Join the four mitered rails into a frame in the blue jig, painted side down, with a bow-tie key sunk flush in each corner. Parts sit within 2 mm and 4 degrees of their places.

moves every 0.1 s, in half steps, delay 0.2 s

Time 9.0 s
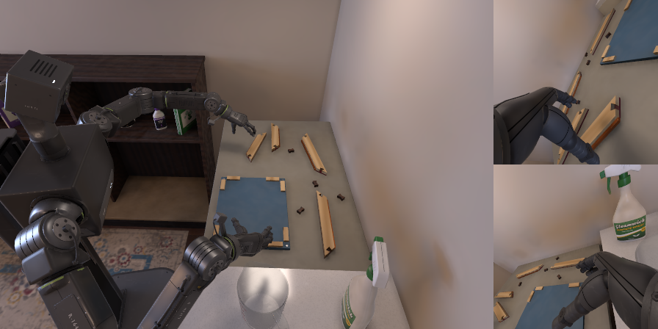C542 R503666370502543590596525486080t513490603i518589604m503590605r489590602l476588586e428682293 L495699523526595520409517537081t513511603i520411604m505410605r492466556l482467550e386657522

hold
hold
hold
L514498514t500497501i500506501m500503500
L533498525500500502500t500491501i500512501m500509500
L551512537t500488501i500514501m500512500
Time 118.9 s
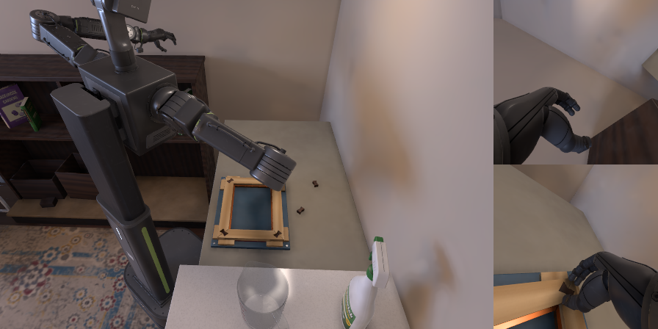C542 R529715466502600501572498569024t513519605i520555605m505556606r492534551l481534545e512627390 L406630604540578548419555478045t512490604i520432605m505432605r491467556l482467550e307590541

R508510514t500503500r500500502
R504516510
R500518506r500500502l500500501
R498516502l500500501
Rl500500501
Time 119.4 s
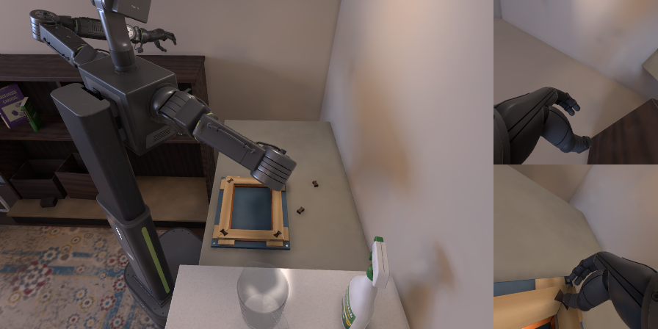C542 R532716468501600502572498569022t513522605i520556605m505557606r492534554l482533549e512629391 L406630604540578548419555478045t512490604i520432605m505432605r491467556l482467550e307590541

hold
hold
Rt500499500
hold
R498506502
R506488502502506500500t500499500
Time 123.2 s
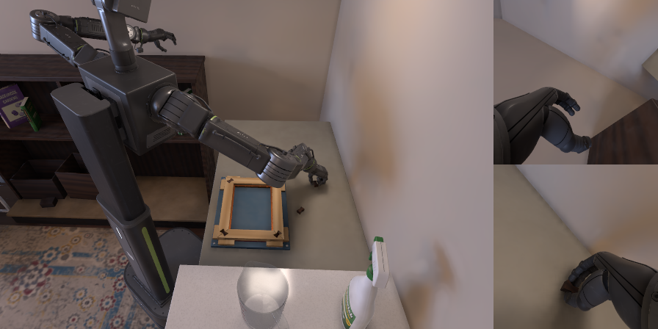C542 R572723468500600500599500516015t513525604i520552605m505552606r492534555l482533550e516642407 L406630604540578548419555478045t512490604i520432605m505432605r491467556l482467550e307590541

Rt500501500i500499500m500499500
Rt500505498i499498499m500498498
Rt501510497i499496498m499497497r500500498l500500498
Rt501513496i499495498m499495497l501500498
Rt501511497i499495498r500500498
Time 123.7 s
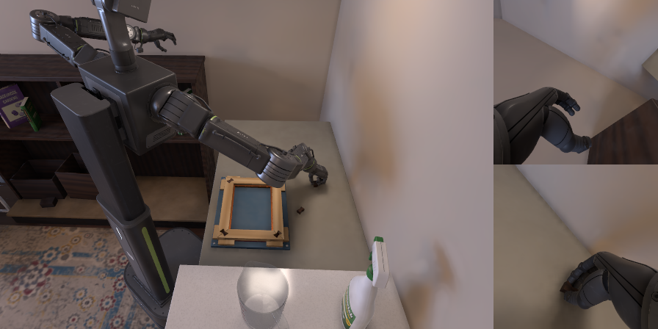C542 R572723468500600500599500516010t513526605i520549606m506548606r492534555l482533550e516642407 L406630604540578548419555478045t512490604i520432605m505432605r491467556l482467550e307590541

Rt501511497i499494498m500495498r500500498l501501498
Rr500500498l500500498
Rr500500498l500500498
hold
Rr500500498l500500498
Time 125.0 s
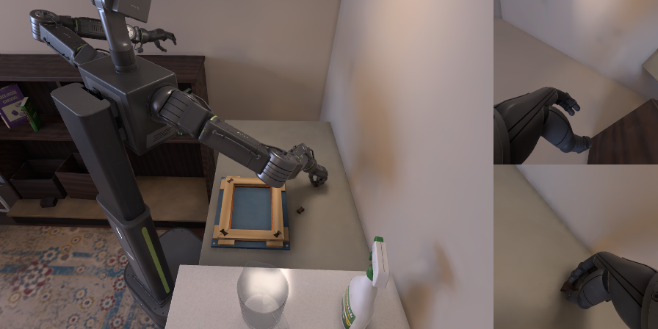C542 R572723468500600500599500516008t513527604i520548605m505548605r492534548l482534544e516642407 L406630604540578548419555478045t512490604i520432605m505432605r491467556l482467550e307590541

hold
R494474502
R492448504500502500500r500501499
R488416508500504500500
R484400514500506500500
R477390521500508500500
R471388529500510500500
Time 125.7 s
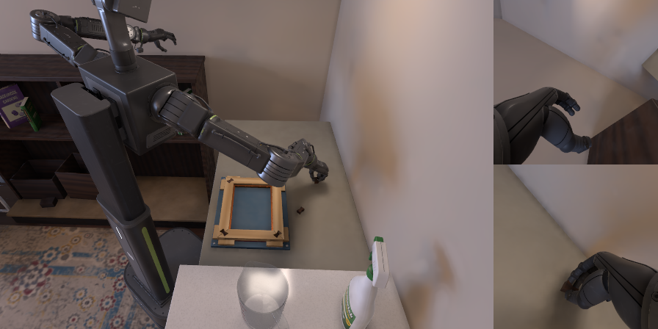C542 R571716468500600500599500515008t513527604i520548605m505548605r491536547l482535543e516638404 L407630604540578548419555478045t512490604i520432605m505432605r491467556l482467550e307590541

R463390537500510500500
R457396545500510502500
R449404555498510502500
R440416565498510502500e517480530
R438434568500508502500e525450539
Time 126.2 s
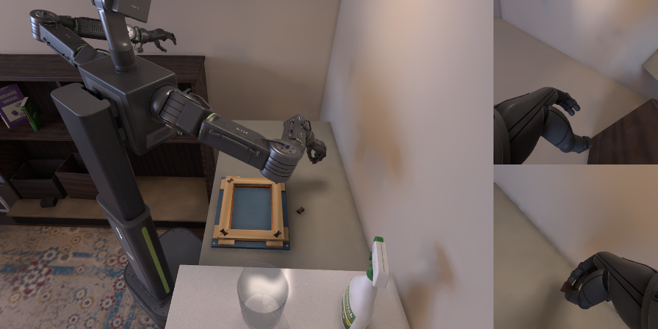C542 R566693474501600501600499509008t513527604i520548605m505548605r491536547l482535543e518632403 L406630604540578548419555478045t512490604i520432605m505432605r491467556l482467550e307590541

R442452563500508502500e529418543
R449464557498508502500e527406547
R447474553496512500500e523400559 Le518452494
R445480557496514500500e516404572 Le518452494
R457486543496512500500e509428554
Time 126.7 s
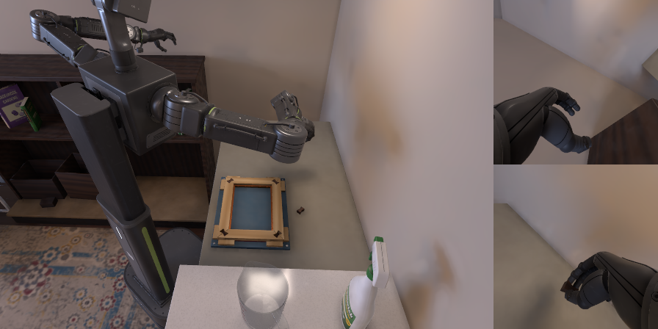C542 R555679488500600502600500503008t513527604i520548605m505548605r491536547l482535543e523622414 L406630604540578548419555478045t512490604i520432605m505432605r491467556l482467550e307590541

R475492523e501462522
R488498508498504500500e498486494
hold
R496500500
hold
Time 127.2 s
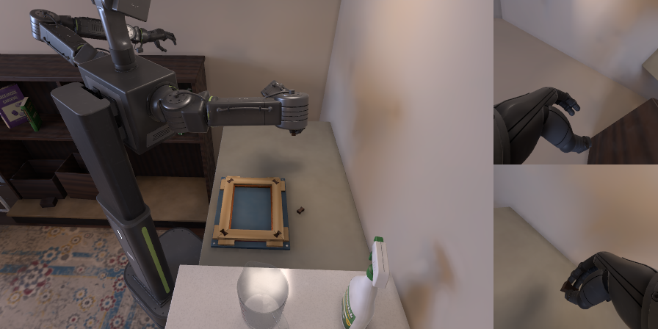C542 R547677496500600500600500496008t513527604i520548605m505548605r491536547l482535543e526608427 L406630604540578548419555478045t512490604i520432605m505432605r491467556l482467550e307590540

L480500506
hold
hold
hold
hold
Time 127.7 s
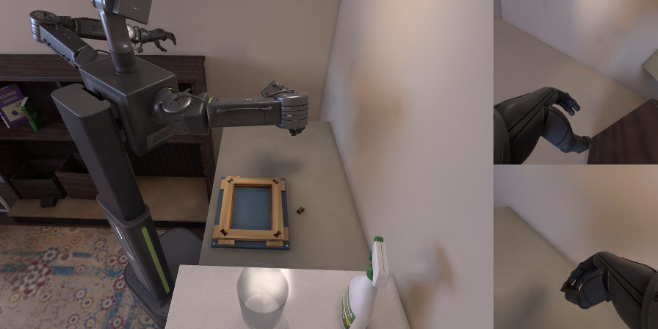C542 R547677496500600500600500496008t513527604i520548605m505548605r491536547l482535543e525608428 L406630604540578548419555478045t512490604i520432605m505432605r491467556l482467550e307591540

B500500498
B500502491
B500504480
R496500502 B499506469
R496500502 B499507458
B499509448
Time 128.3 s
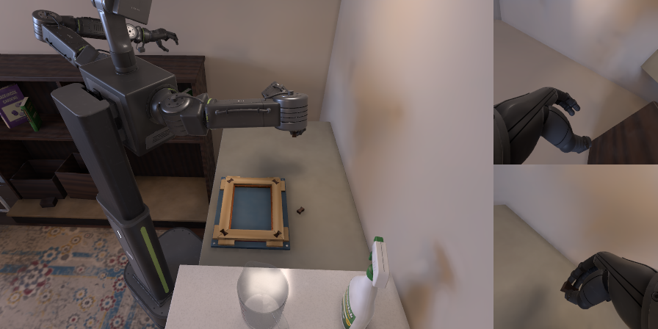C542 R548677492500600500600500493008t513527604i520548605m505548605r491536547l482535543e524608424 L410630604542578547419555481045t512490604i520432605m505432605r491467556l482467550e309591543

B500511439
B499514430
L481488474 B498515425
B499513422
L485490472504502500500 B500512421
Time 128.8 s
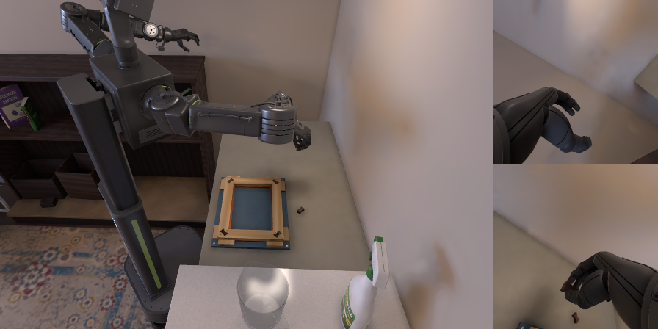C542 R550677469500600498596500473008t513527604i520548605m505548605r491536547l482535543e511608398 L437632607550578537417555496045t512490604i520432605m505432605r491467556l482467550e324586559

B501512422
L498510508500504502500 B501513424
L494508510 B501513427
B500512433
B500511441
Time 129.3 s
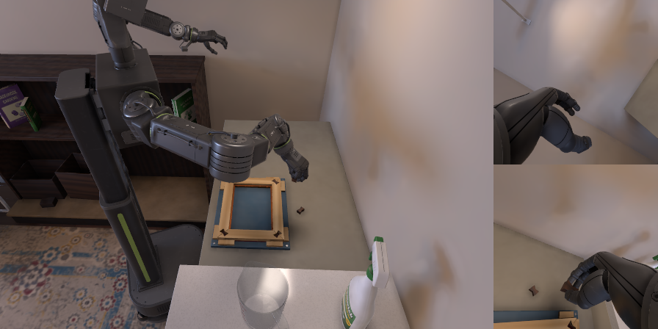C542 R541677425500600500585500447008t513527604i520548605m505548605r491536547l482535543e483608371 L472630590559577522420556521045t512490604i520432605m505432605r491467556l482467550e351584579

L486496496 B499509450
B499507459
B500505470
B500503483
hold
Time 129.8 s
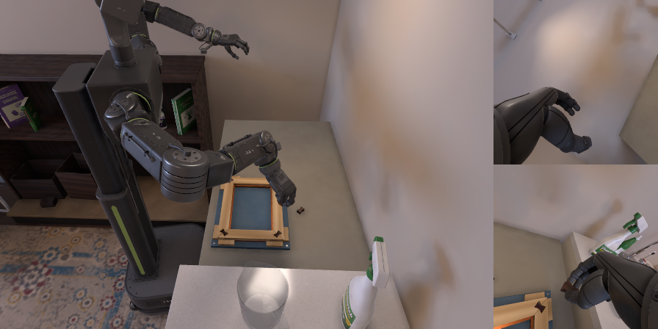C542 R528677400500600500572500430008t513527604i520548605m505548605r491536547l482535543e460608359 L494629575563578508426556538045t512490604i520432605m505432605r491467556l482467550e374585590

hold
hold
hold
hold
R498522506
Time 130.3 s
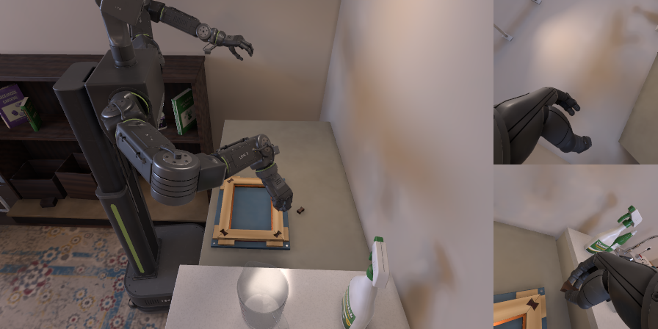C542 R526677397500600500570500428008t513527604i520548605m505548605r491536547l482535543e457608357 L498630573563578506427556540045t512490604i520432605m505432605r491467556l482467550e378585591

R500546512500498498500
R500580514498496498500
R500606512
R500618510e559552555
R498618506500498498500e557550557
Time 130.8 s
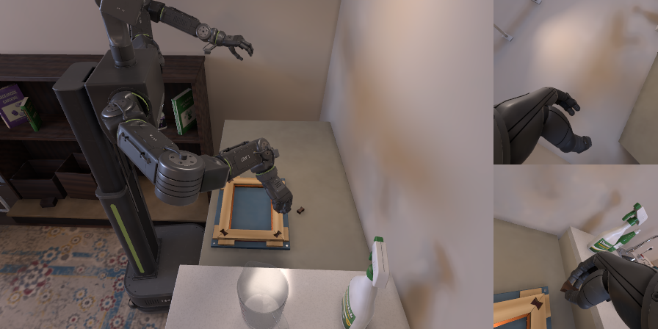C542 R526683399501600500570499429008t513527604i520548605m505548605r491536547l482535543e459610359 L498630573563578507427556540045t512490604i520432605m505432605r491467556l482467550e378585591

R496604504500498498500
R494582502
R494552500
hold
hold
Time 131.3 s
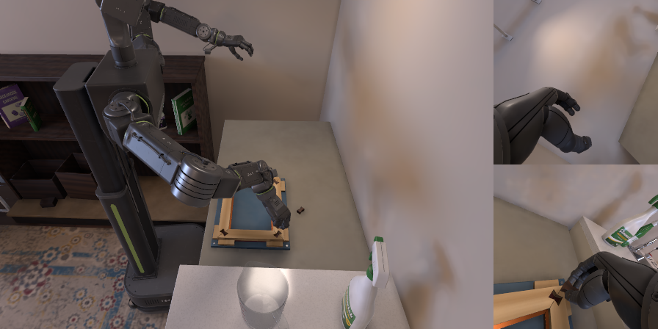C542 R527705401501600499571499430008t513527604i520548605m505548605r491536547l482535543e466619365 L498630573563578507427556540045t512490604i520432605m505432605r491467556l482467550e377585590

hold
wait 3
R494502494
R494502492
R494502492
hold
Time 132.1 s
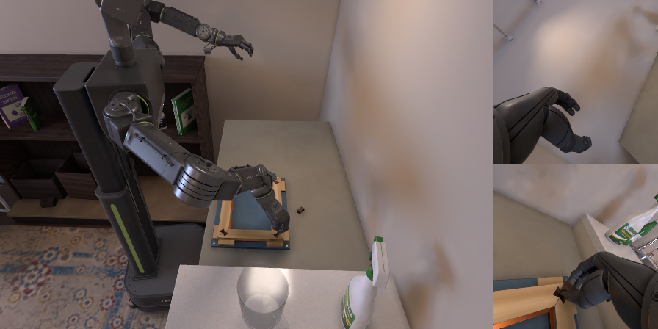C542 R527708401502600500571499430008t513527604i520548605m505548605r491536547l482535543e467621366 L498630573563578506427556540045t512490604i520432605m505432605r491467556l482467550e377585591

hold
hold
R494512498498500500500
R494522498
R494530498
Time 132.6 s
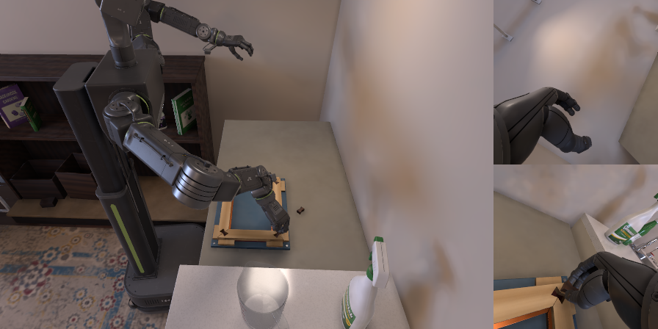C542 R527708400502600499571499430008t513527604i520548605m505548605r491536547l482535543e466621366 L498630573563578506427556540045t512490604i520432605m505432605r491467556l482467550e377585591

R496530498
R494526500
R496518500
R494514498
R496512498
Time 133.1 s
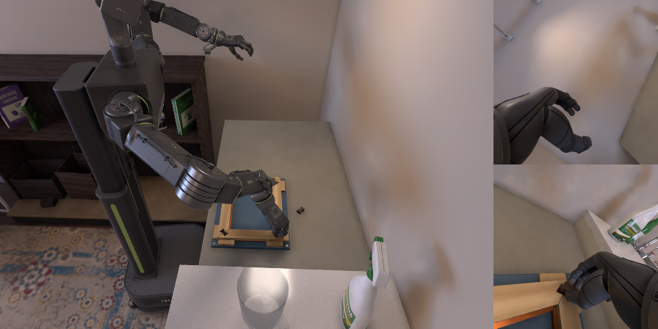C542 R527714400502600499571498430008t513527604i520548605m505548605r491536547l482535543e467624367 L498630573563578506427556540045t512490604i520432605m505432605r491467556l482467550e377585591

R496510498
R496508498
hold
hold
hold
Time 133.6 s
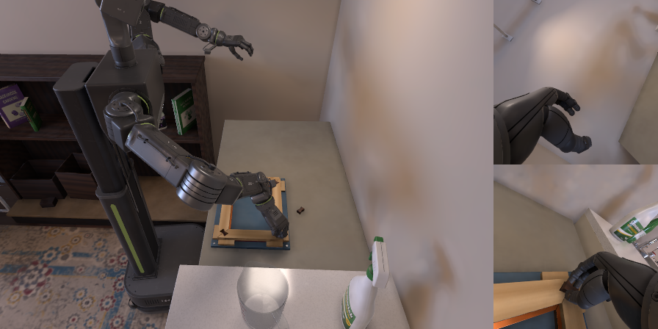C542 R527716400502600499572498430008t513527604i520548605m505548605r491536547l482535543e468625368 L498630573563578506427556540045t512490604i520432605m505432605r491467556l482467550e377585591

Rt501509498i499496499m500496499
Rt500503499i500499499m500499499
Rt500499500i500501500m500501500
Rt500499500i500501500m500501500
Rt500498500i500502500m500502500
Rt500498500i500503500m500503500
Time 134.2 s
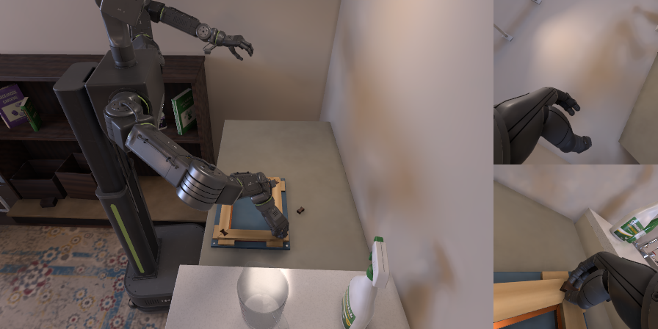C542 R527716400502600499571498430010t513526604i520549605m506549605r491536547l482535543e468625368 L498630573563578506427556540045t512490604i520432605m505432605r491467556l482467550e377585591

R494502498t500497500
Rt500499500i500504500m500504500r500500501l500499502
Rr500499503l500499503
Rt500501500r500497504l501498504
R496500498t500499500i500503500m500503500r500499505l501499504
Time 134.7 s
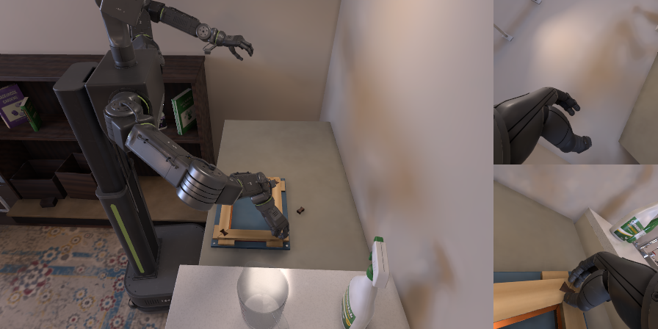C542 R526716400502600499571498430017t512523604i520553605m506552605r491536547l482535543e468625368 L498630573563578506427556540045t512490604i520432605m505432605r491467556l482467550e377585591

R498494496i500502500l500500503
R500486494r500500503l500500502
R504486488r500499502
R510492482r500500502l500500501
R510504482l500500501
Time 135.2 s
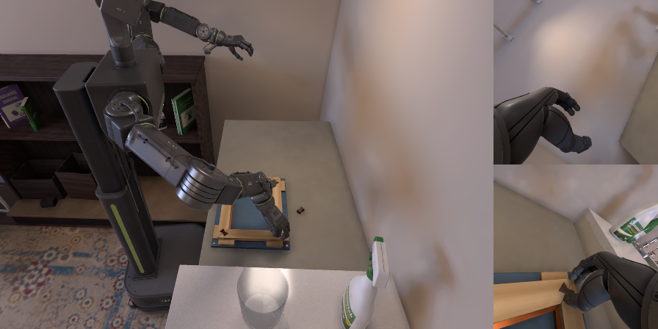C542 R527715400502600499571498430021t512523604i520556605m506556605r491534553l482533548e467625368 L498630573563578506427556540045t512490604i520432605m505432605r491467556l482467550e377585591

R506514488r500500501e523512531
R500520494e525516535
R498518496l501500501e523518533
R494514496e523514531
Re519514526
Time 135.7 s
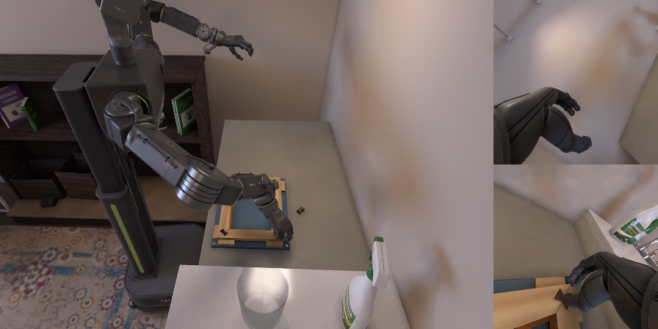C542 R529716397501600499571498430021t512522604i520556605m506556605r492534555l482533549e468624368 L498630573563578507427556540045t512490604i520432605m505432605r491467556l482467550e378585591

hold
R496508496
Rt500498501
hold
R498496504t500498501
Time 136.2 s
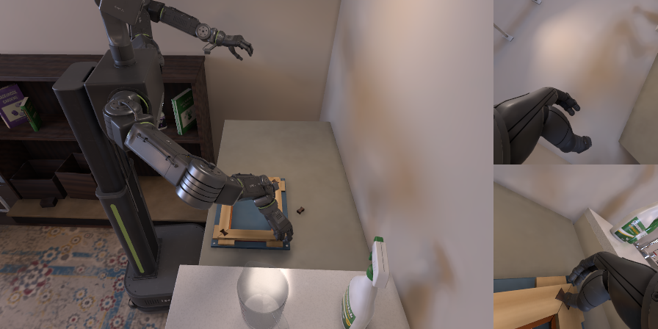C542 R529716397502600499572498430021t513523604i520556605m506556605r492534555l482533550e468625368 L497630573563578506427556540045t512490604i520432605m505432605r491467556l482467550e378585591

R506476516498500498500
R523462541498500492500
R540460571498500484500
R554472597500502484500t500500499e562514594
R563488610e569524620
